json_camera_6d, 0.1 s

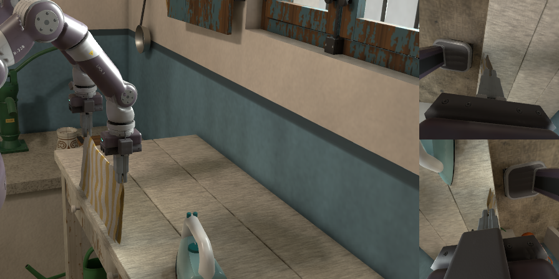R -229 97 1468, -5 94 33, -90 10 -43, 3. L -387 -23 1784, -4 94 34, 90 -11 42, 3. Camera 795, 5 -94 -34
{"right": {"position": [-0.229, 0.097, 1.468], "rotation": [0.437, 0.318, -0.841, -0.898, 0.104, -0.428], "gripper": 0.003}, "left": {"position": [-0.387, -0.023, 1.784], "rotation": [-0.430, -0.328, 0.841, 0.902, -0.110, 0.418], "gripper": 0.003}}

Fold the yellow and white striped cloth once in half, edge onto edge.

{"right": {"position": [-0.202, 0.115, 1.489], "rotation": [0.438, 0.318, -0.841, -0.898, 0.105, -0.428], "gripper": 0.006}, "left": {"position": [-0.360, -0.007, 1.805], "rotation": [-0.430, -0.328, 0.841, 0.902, -0.111, 0.418], "gripper": 0.005}}
